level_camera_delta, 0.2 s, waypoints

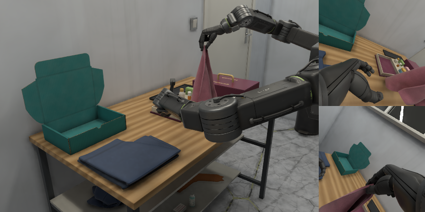R 186 210 1207, -33 94 9, -91 -34 24, 0, tips 12 33 106, 20 44 106, 5 42 107, -9 36 47, -18 35 43. L 57 414 1052, 66 39 64, 75 -32 -58, 50, tips 13 -8 105, 20 -71 105, 5 -71 105, -8 -34 56, -17 -33 50. Base. Camera 1376, -1 36 93, 100 3 0

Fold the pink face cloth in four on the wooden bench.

R500500500t504525490i497489496m499486492r500500500l500500500 L508486541499514517499t500501500i500500500m500500500r501500500l500500500 B500500500
